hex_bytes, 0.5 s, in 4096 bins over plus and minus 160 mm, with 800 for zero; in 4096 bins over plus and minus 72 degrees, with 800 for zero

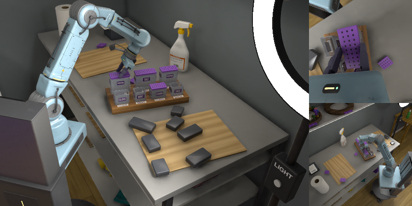R -154 793 1356, -55 82 -17, -30 0 95, 45. Base. Camera 936, 2 59 81, 100 -3 0

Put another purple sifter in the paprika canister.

7BB7FA869800800800818800800800
